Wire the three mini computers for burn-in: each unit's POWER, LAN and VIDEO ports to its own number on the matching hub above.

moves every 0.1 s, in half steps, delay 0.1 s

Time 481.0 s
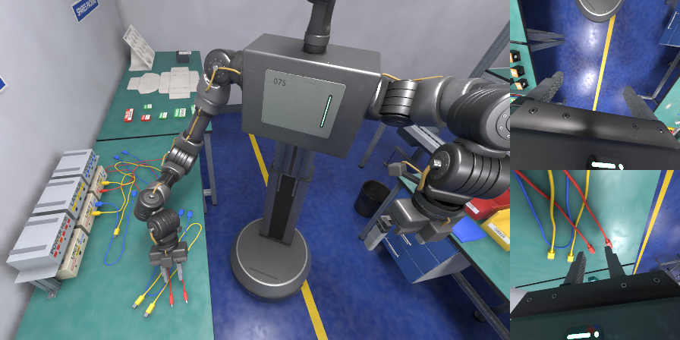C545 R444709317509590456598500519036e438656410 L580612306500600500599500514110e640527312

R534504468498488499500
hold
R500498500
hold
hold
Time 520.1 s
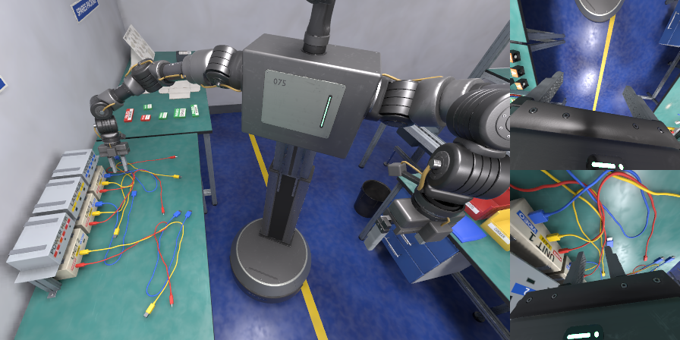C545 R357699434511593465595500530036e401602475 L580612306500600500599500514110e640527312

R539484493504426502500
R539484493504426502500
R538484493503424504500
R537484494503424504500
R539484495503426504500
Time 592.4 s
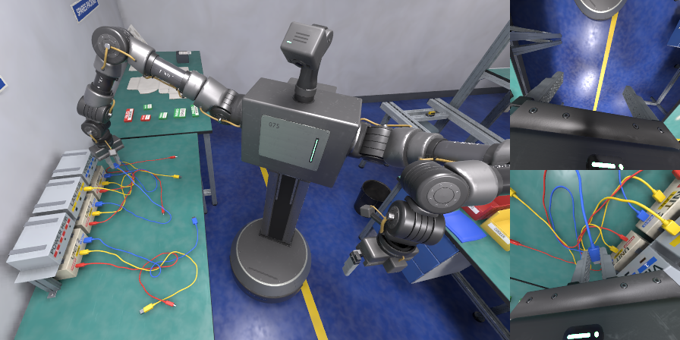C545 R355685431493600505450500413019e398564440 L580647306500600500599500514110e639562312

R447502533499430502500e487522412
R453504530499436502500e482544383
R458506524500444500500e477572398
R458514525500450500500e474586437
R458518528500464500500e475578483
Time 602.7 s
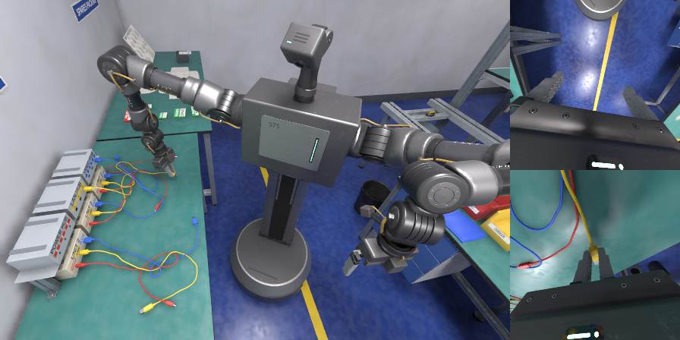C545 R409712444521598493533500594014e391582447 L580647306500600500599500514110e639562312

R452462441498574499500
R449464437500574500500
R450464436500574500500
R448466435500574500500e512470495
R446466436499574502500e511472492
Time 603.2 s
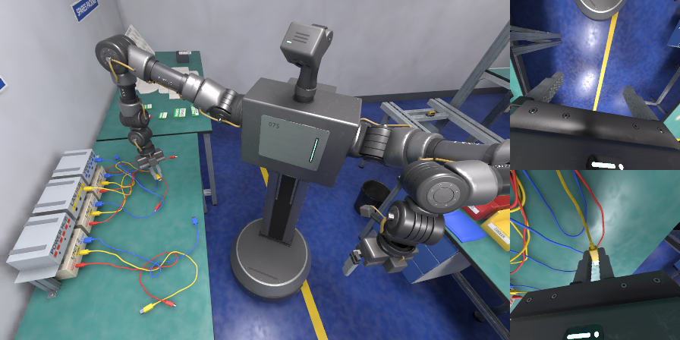C545 R395702428512597481585500552014e395571445 L580647306500600500599500514110e639562312

R446468436499572502500
R444466435500574500500
R444466435500576500500
R446466436500574500500e507484483
R445468437500574500500e505486478
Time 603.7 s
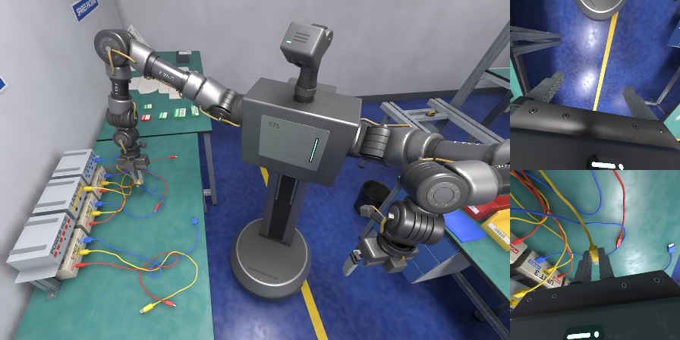C545 R383695414500598478600500499014e397567444 L580647306500600500599500514110e639562312

R445468437500574500500e504488471
R447472437500574500500e501492467
R447474437499574502500e500496462
R445476437499576502500e499500454
R447480441500574500500e497504449
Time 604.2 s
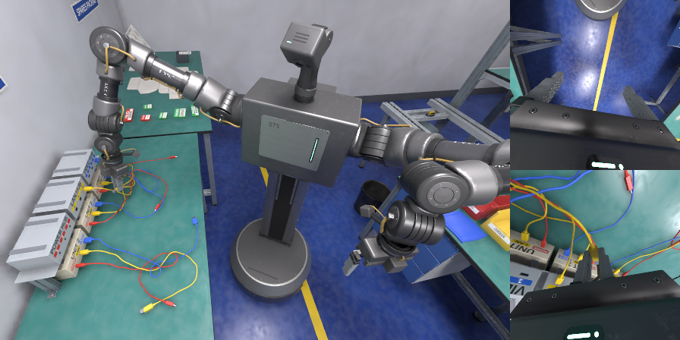C545 R370688398486597482580500441014e397565437 L580647306500600500599500514110e639562312

R449486442500576500500e496510442
R451494443500574500500
R452504446499566502500e486536452
R455514447497552501500e472566485
R460522455498536499500e467580503
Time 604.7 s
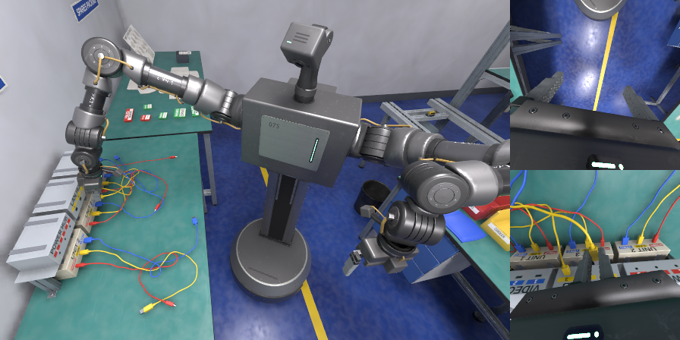C545 R356687383478597494529500404014e394572423 L580647305500600500599500514110e639562312

R466524462e477566492
R475518474
R489508486499500502500
R499500493
hold
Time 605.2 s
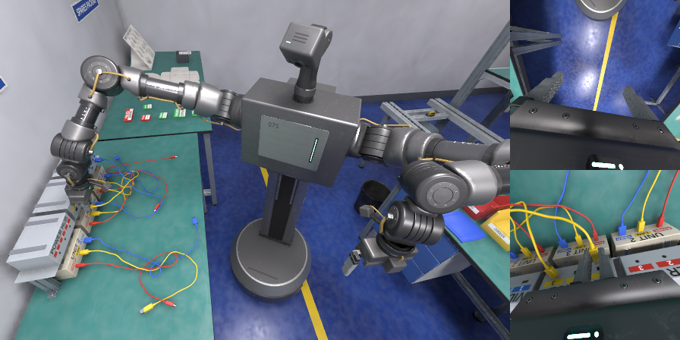C545 R351691377478597495522500402014e391581421 L580647305500600500599500514110e639562312

hold
hold
hold
R500500500
hold
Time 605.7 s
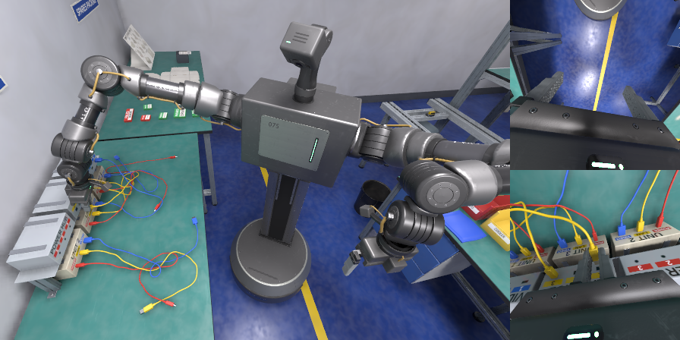C545 R351691377478597495522500402014e391581421 L580647306500600500599500514110e639562312

R499500502
R497500501
hold
hold
R495498497
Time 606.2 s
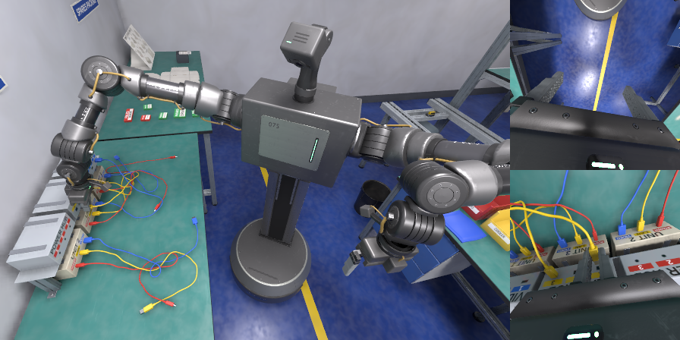C545 R351691377478597495522500402014e391581421 L580647306500600500599500514110e639562312

R487496495
R487496495
R492498498
hold
hold
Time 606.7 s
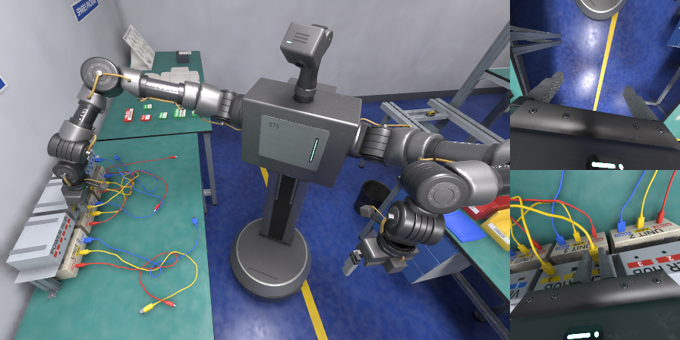C545 R348690377478597495522500402014e391582420 L580647306500600500599500514110e639562312

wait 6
R501498498
hold
R495498497
R488500496
R480500494
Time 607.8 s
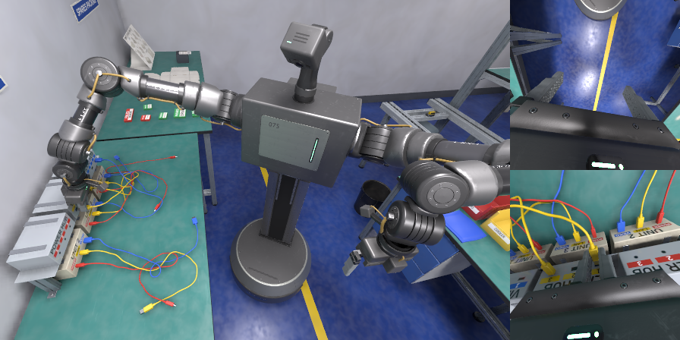C545 R348690376478597495522500402014e391582420 L580647306500600500599500514110e639562312

R476500494
R471496491498500504500
R471496491499500506500
hold
R485496494
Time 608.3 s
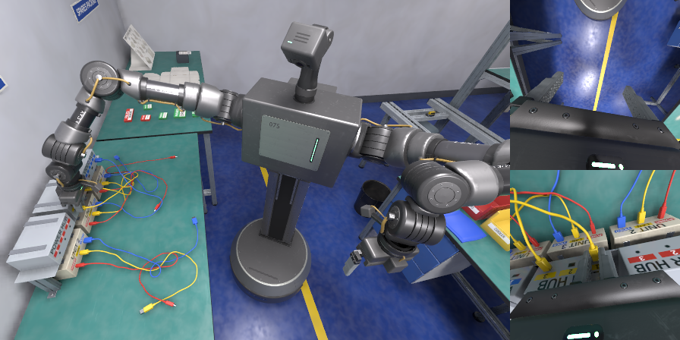C545 R344690376479598495522500402014e391584416 L581647306500600500599500514110e640562312

R496496498498500504500
R507496499499500502500
R509496500
hold
hold
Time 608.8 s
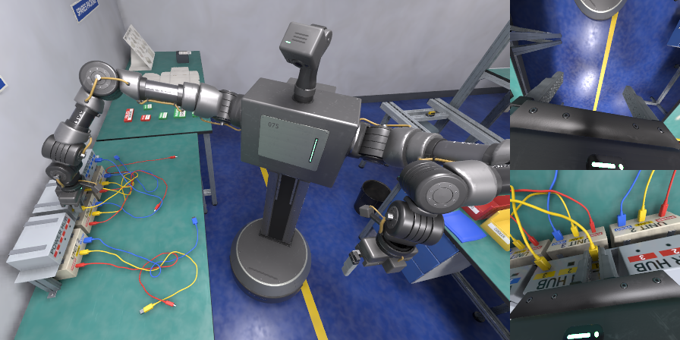C545 R344691376478597495522500402014e391583417 L579647306500600500599500514110e639562312

hold
hold
R509496500499500497522
hold
hold
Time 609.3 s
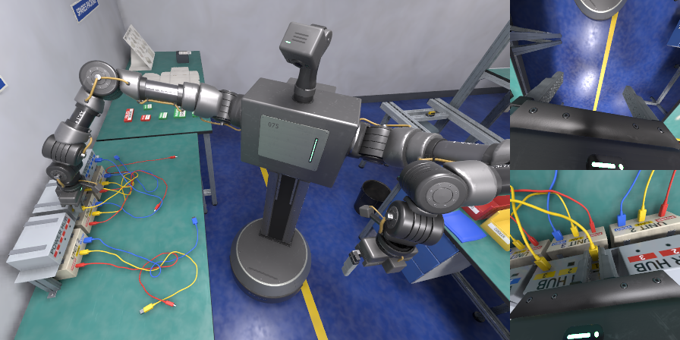C545 R345690376478597495522500402027e391583418 L580647306500600500599500514110e639562312

hold
hold
hold
R501494503 L497500501
R505478503
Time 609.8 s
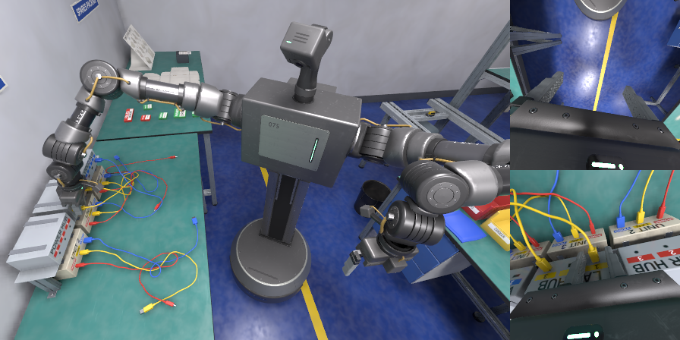C545 R345690376478598495522500402036e391583418 L580647306500600500599500514110e640562312

R518470509499494506500
R535472516496482516500
R552482525492470528500
R565490531490456536500e501484598 L502498501
R574498536491448538500e503494598
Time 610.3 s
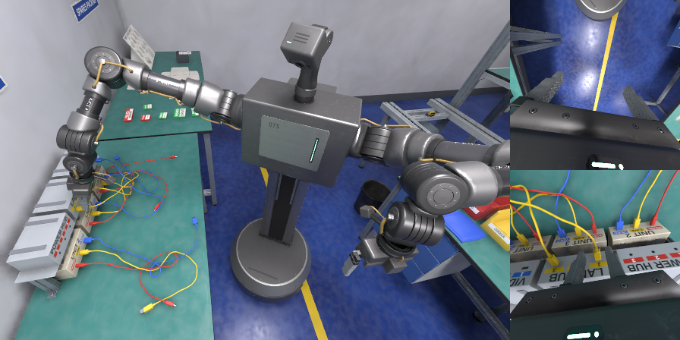C545 R353685379467594488535500406036e392578428 L580647306500600500599500514110e639562312

R582506538495446536500
R590522540500446527500
R592538539504446518500
R593554542507446508500
R596566545509448500500
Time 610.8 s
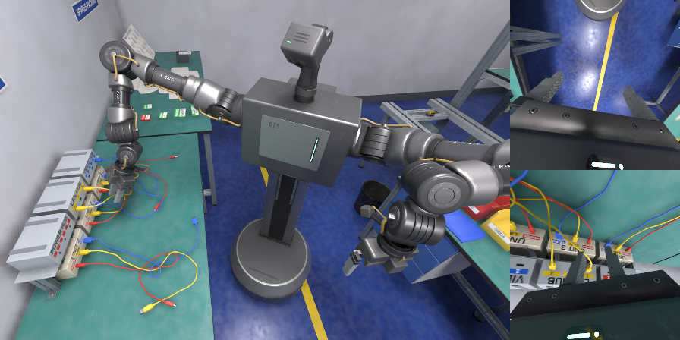C545 R374689388457584468572511432036e392580450 L580647306500600500599500514110e639562312

R594570544510448489500
R593570542513448480500
R584564537510454476500
R575556534508462477500
R552540525504474484500
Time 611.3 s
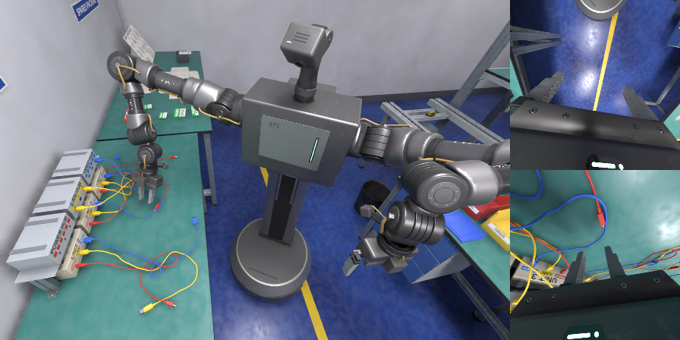C545 R396706399482591462595505468036e392589457 L580647306500600500599500514110e640562312

R527520514
hold
hold
R500500500
R500500500500500500471
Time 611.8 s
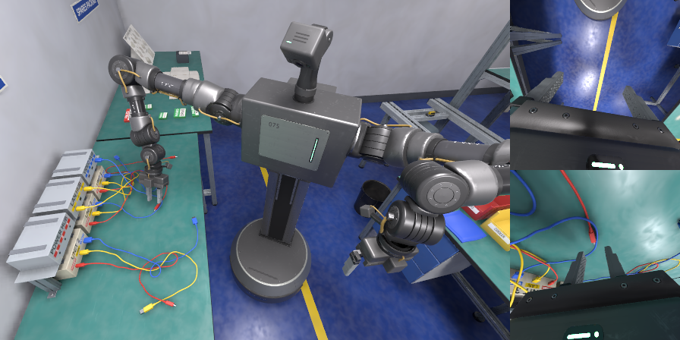C545 R401710401490592462597500476036e391592458 L580647306500600500599500514110e639562312

hold
hold
hold
R500500500
hold
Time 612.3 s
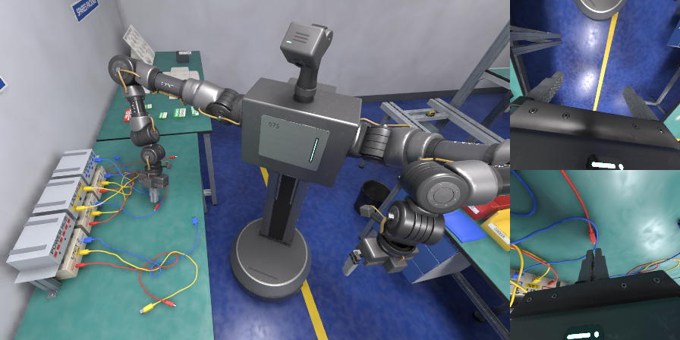C545 R401710401490592462597500476003e391592458 L580647306500600500599500514110e639562312

R498500504
R499500520500502500500
R498502535500504500500
R498522530500504500500
R499544515
R501546503
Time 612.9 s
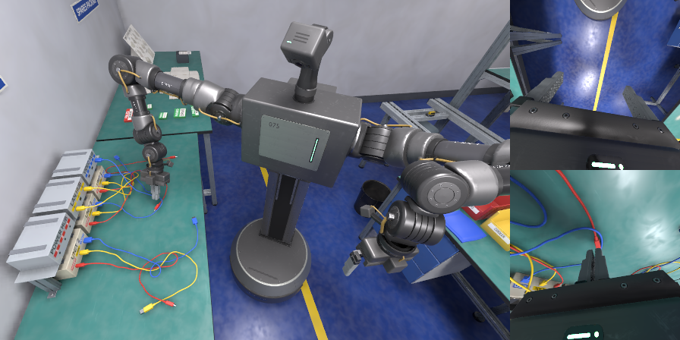C545 R401712406490592462597500474003e391591459 L580647306500600500599500514110e639562312

R498532499
R499514493
R503504486
R505500482
R505498482
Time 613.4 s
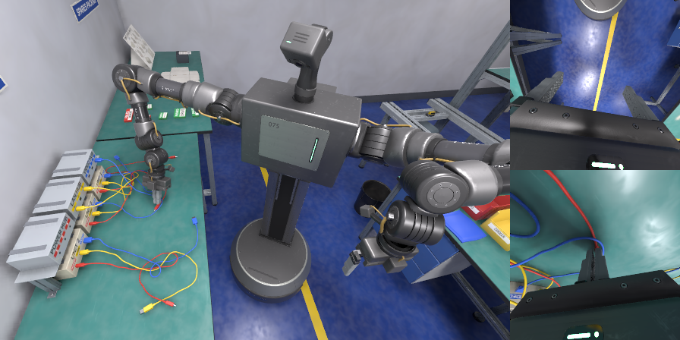C545 R401718404490592462597500474003e391600461 L580647306500600500599500514110e639562312

R502500483
R504500484
R505500496
R505498507
hold
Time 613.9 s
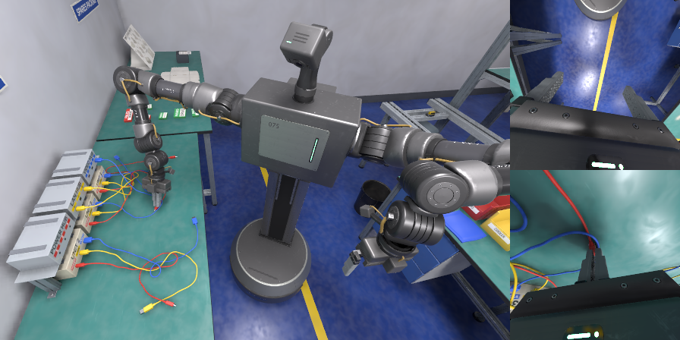C545 R402718402490592462597500474003e391602461 L580647306500600500599500514110e639562312

R502500505
hold
hold
hold
R500500500500500500510
hold
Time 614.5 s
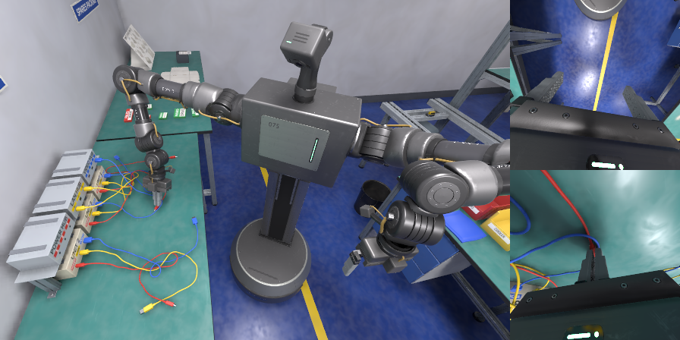C545 R402718403490592462597500474003e391601461 L580647306500600500599500514110e639562312

hold
hold
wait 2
R496500495
R493500492
R493504492
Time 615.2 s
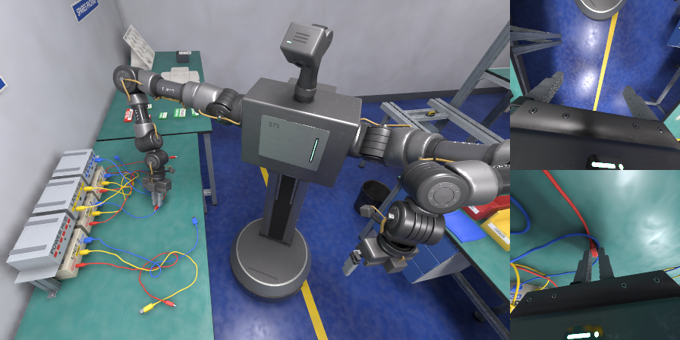C545 R402718402490592462597500474013e391601461 L580647306500600500599500514110e639562312

R497508496
R501510498500498500500
R500508500
hold
hold
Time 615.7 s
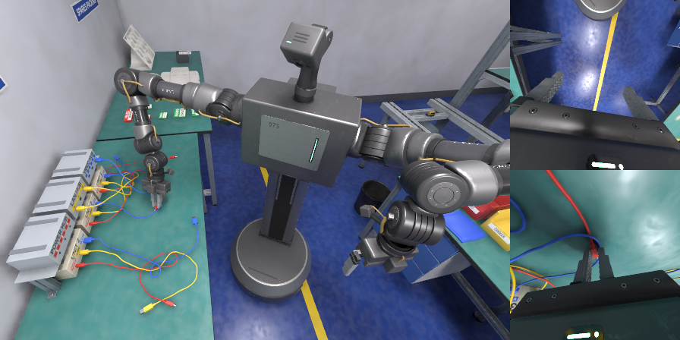C545 R401720401490592462597500475013e391604461 L580647306500600500599500514110e639562312

hold
R500500500500500500487
hold
hold
R500500500
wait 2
R502498505
R502496513
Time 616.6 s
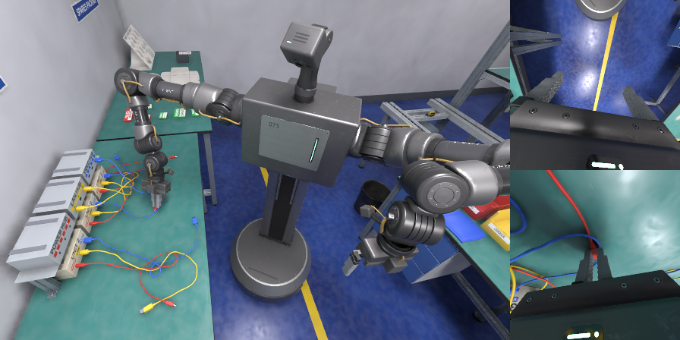C545 R401720401490592462597500475010e391604461 L580647306500600500599500514110e639562312

R505494521
R507492526
R507486526
R506476519
R503476511
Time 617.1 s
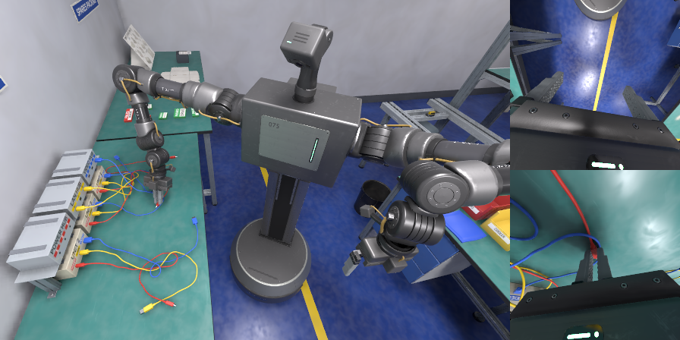C545 R402718407490592462597500475010e391598460 L580647306500600500599500514110e639562312

hold
R502496501
hold
hold
R500486500
R500472500e502468483
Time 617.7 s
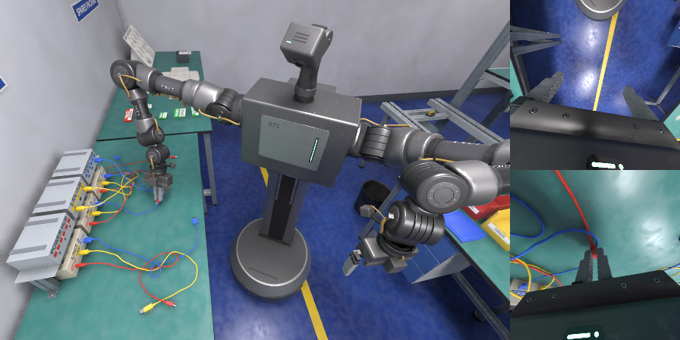C545 R403715407490592462597500475010e391595460 L580647306500600500599500514110e639562312

R500466500e503460481
R502472501e504468488
R500478500
R497482496
R483480476497504510500
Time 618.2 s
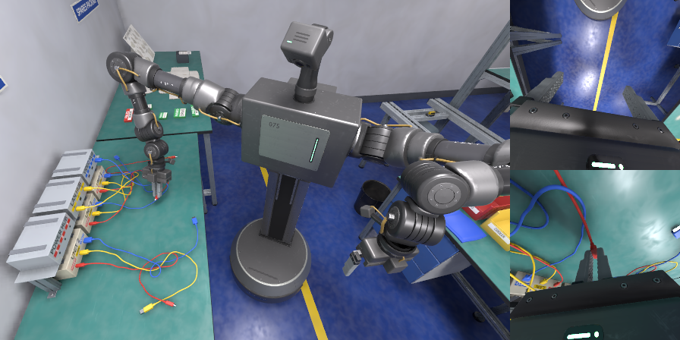C545 R403708407490592462597500475010e392587457 L580647306500600500599500514110e639562312

R468470449493508521500
R453460426489512535500
R443452414487512543500
R438448407487512547500
R434446401488510550500
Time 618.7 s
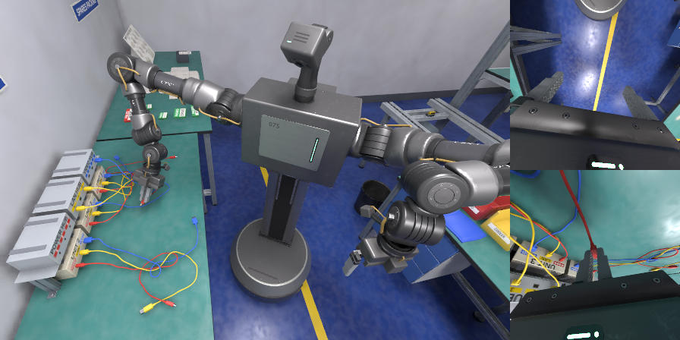C545 R393700393466584457592521467010e391590457 L580647306500600500599500514110e639562312

R434446398490508549500
R433444400492508550500
R441454418494506542500
R455466431498504535500
R465474441499502529500
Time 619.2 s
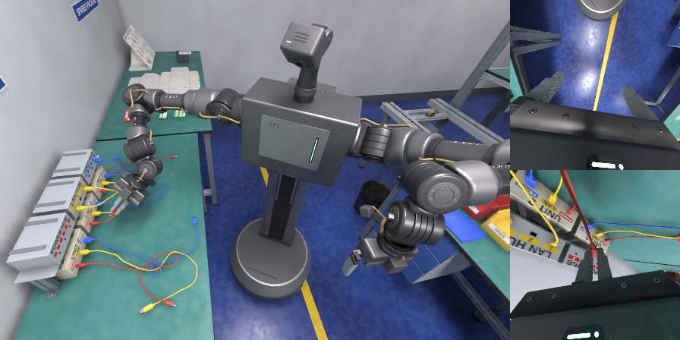C545 R376687369434560455575552460010e392628460 L580647306500600500599500514110e639562312

R471478440500500527500e514568487
R466486440500500522500e507544479
R462490435501500521500e501534460
R458494433499500515500e497528449
R462506435e503538450
